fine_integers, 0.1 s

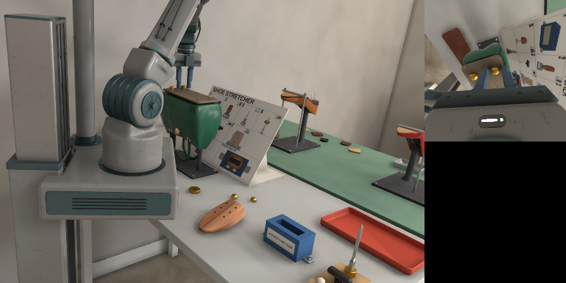R 219 525 289, 1 0 -100, 95 31 1, 30. Base. Camera 104 -886 555, 16 93 -32, 99 -14 9
21886,52536,28934,18452,25371,105,2975,0,0,0

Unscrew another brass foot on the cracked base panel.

21974,52512,28915,15583,27234,108,0,1,0,-3
